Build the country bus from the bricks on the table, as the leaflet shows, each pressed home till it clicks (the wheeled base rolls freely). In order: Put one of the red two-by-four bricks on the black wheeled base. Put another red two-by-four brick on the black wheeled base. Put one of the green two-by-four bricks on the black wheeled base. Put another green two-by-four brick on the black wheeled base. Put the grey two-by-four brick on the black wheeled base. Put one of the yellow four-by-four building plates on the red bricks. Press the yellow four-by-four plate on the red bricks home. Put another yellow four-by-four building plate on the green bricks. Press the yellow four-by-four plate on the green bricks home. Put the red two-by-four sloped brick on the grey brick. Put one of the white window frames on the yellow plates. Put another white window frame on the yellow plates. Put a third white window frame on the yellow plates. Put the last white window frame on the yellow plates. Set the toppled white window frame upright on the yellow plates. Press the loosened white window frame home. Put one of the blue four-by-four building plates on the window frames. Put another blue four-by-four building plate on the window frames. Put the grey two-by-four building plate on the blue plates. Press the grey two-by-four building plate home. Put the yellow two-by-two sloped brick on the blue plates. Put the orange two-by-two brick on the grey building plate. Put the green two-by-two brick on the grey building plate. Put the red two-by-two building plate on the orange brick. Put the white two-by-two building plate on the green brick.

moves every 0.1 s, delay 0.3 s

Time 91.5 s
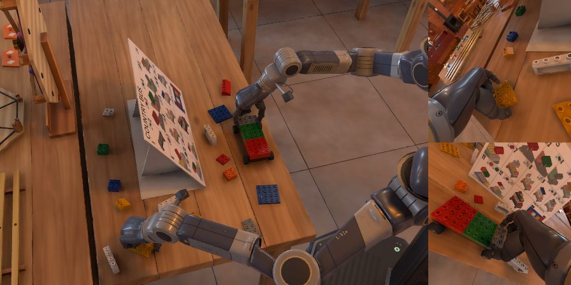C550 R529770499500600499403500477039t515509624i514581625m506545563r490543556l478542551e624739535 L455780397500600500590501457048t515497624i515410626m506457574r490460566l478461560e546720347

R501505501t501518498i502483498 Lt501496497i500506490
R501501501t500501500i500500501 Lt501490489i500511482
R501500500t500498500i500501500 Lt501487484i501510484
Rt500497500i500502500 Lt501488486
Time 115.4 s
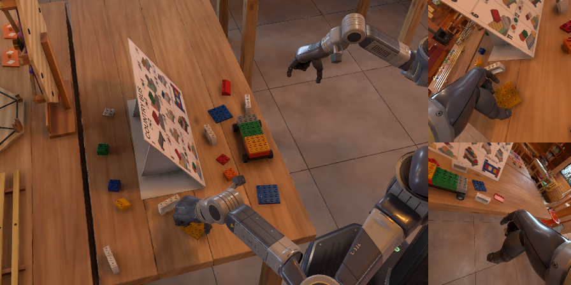C550 R576755535500600500405500530055t515499624i515594625m506544574r490540566l478539559e668744533 L489777410500600500582500443049t515497624i515410625m506457574r490460566l479461560e556717331

L502506500
L503513500499499501500
L502512500
L501507500
L502507499
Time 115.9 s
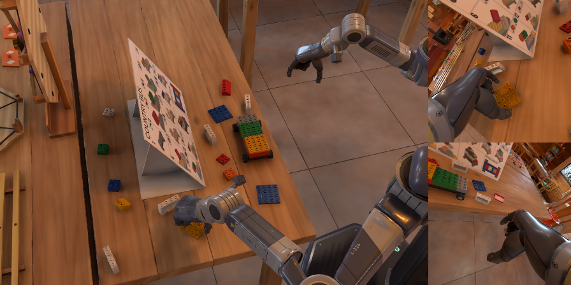C550 R576755535500600500405500530055t515499624i515594625m506544574r490540566l478539559e668744533 L489778411500600500582500443049t515497624i515410625m506457574r490460566l479461560e556718331

Lt501498500
hold
Li501500501
Lt502497500i501503497
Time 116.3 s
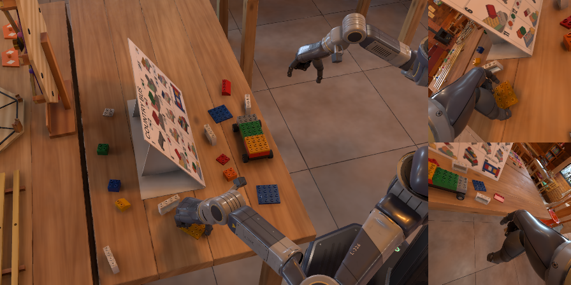C550 R576755535500600500405500530055t515499624i515594625m506544574r490540566l478539559e668744533 L489780411499600500582500443050t514498624i514410625m506457574r490460566l479461560e556719332

Lt502492494i502512483
Lt502487485i501512483
Lt502486484i501509488
Lt501490489i500502497
L501499499t499501504i500502501
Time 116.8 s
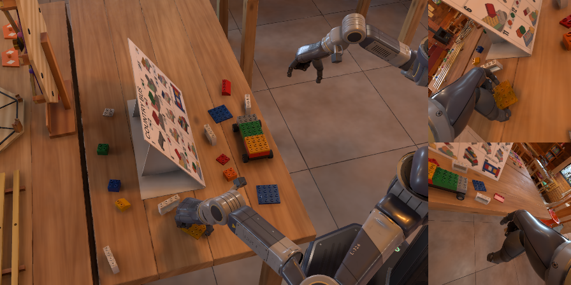C550 R576755535500600500405500530055t515499624i515594625m506544574r490540566l478539559e668744533 L490780411500600499582499443041t515495621i516420615m506457574r490460566l479461560e556719332

Lt498499506i500506500m500500497r500500497l501499498
Lt499498505i501507499
Lt500497499i501505497m500500497r500500497l501500497
Lm500500497r500500497l500500498
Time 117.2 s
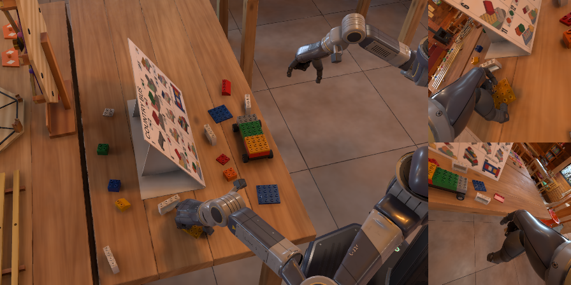C550 R576755535500600500405500530055t515499624i515594625m506544574r490540566l478539559e668744533 L490782411500600500582500443033t516487612i516422609m506457574r490460566l479461560e556720332

Lt500496498r500499498l500500498
Lt500494497i501505499m500500498r500499498
Lt500493497m500499498r500499498l500499498
Li501506498m500499498
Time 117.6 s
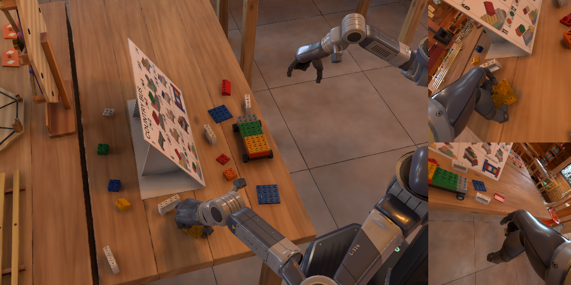C550 R576755535500600500405500530055t515499624i515594625m506544574r490540566l478539559e668744533 L490781411500600500582500443033t516487613i516423608m506457570r490460562l479461556e556720332

Lt501492498i501507498m500499498r500499498l500499498
Lt501491498i501508497m500500497r500499498l500499498
hold
Lt501489498i501509497m500500498r499499498l500499498
hold
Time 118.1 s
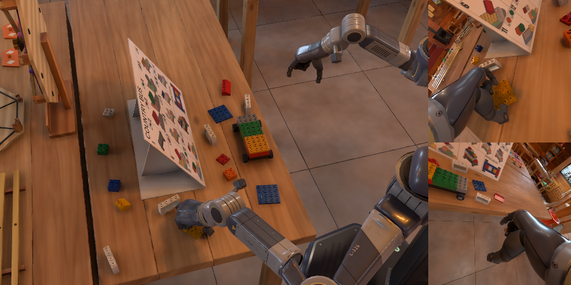C550 R576755535500600500405500530055t515499624i515594625m506544574r490540566l478539559e668744533 L490782410500600499582500443034t515488611i516423608m506456567r490459560l479459554e556720332

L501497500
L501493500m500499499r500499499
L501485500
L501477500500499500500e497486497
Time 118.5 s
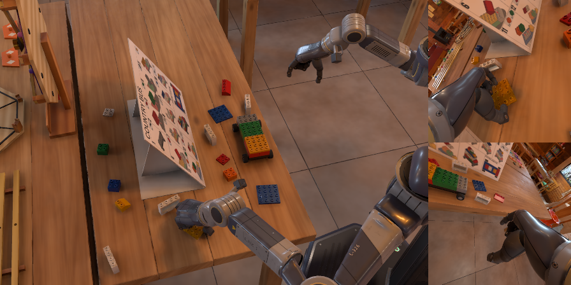C550 R576755535500600500405500530055t515499624i515594625m506544574r490540566l478539559e668744533 L490782411500600500582500443034t515488611i516423607m506455564r490458557l478458551e556720332

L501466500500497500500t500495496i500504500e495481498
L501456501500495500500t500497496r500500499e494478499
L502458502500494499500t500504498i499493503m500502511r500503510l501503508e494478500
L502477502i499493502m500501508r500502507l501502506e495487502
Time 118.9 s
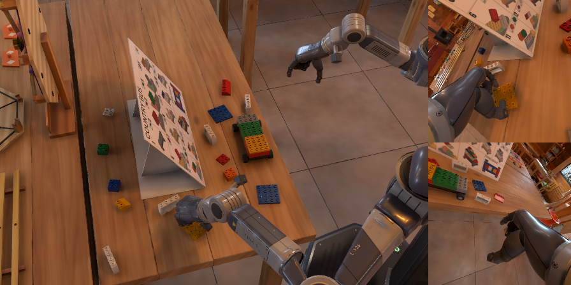C550 R576755535500600500405500530055t515499624i515594625m506544574r490540566l478539559e668744533 L490776411499600500583500444020t516478609i517431605m506455563r490457556l478458551e556717331

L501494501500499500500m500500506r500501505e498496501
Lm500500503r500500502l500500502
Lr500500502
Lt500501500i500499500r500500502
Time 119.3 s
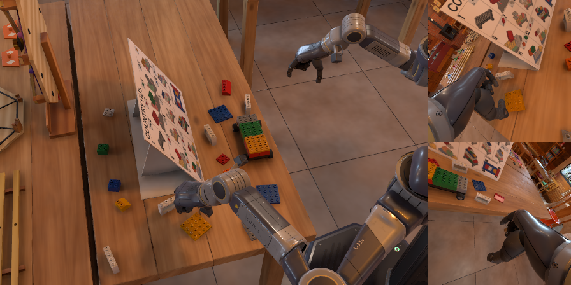C550 R576755535500600500405500530055t515499624i515594625m506544574r490540566l478539559e668744533 L490761411500600499586500450022t516479606i517427607m506456571r490460563l479461557e554709331

L501502499500502500500t499508506i499491508m500500501l500500501
L501506499500504500500t499512513i498484518
L501511497500507500500t500513516i499487515
L501515496500509500500t500509511
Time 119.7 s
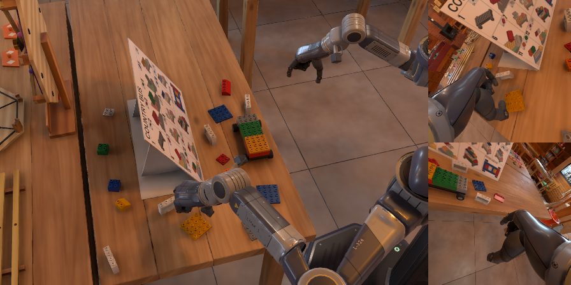C550 R576755535500600500405500530055t515499624i515594625m506544574r490540566l478539559e668744533 L490761411500600500586500450025t516481607i516426607m506456574r490460565l479461559e554708331

L501519497500509500500t502504505
L501521498501509500500t501501501
L501519498501510500500
L501516498500510500500t498501500e501506501
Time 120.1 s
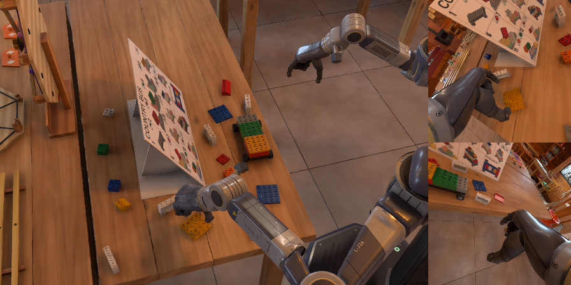C550 R576755535500600500405500530055t515499624i515594625m506544574r490540566l478539559e668744533 L490765410500600499581500442047t516495623i515410625m506456574r490459566l478461559e555711330

L501513499500507500500
L501509500500503500500
L501505500500501500500
hold
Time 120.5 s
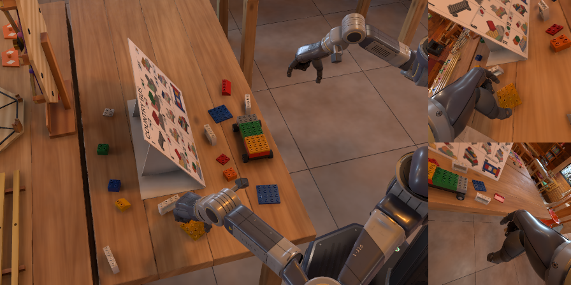C550 R576755535500600500405500530055t515499624i515594625m506544574r490540566l478539559e668744533 L490774410500600500572500430048t516496624i515410625m506456574r490459566l478461559e557716330

hold
L501501500
L501507500500501501500
L501512500
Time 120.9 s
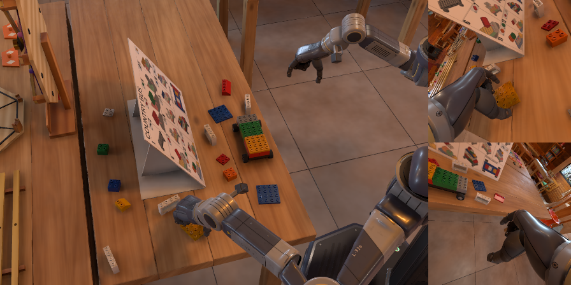C550 R576755535500600500405500530055t515499624i515594625m506544574r490540566l478539559e668744533 L490777410500600500570500428049t515497625i515410625m506456574r490459566l478461559e557717330

L501511499
L501508500
Lt500499500
L501508499
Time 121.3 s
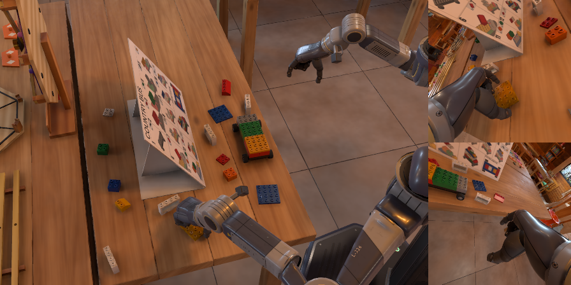C550 R576755535500600500405500530055t515499624i515594625m506544574r490540566l478539559e668744533 L490780410500600500569500428049t515497625i515410625m506456574r490459566l478461559e557719331

Li500499501
Lt500497500
Lt501496499i500502496
Lt501491494i501510483
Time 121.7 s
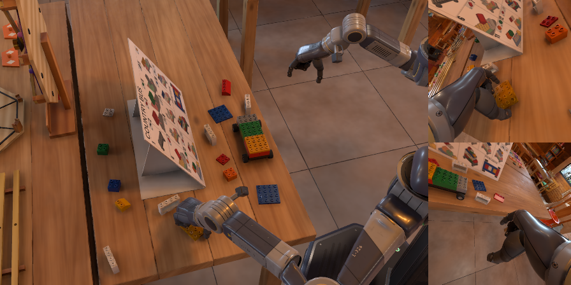C550 R576755535500600500405500530055t515499624i515594625m506544574r490540566l478539559e668744533 L490780410499600500569500428050t515498624i515411625m506456574r490460566l478461559e557720331

Lt501486485i501511483
Lt501486484i501509488
Lt501491488i501503496
Lt499501504i500502501
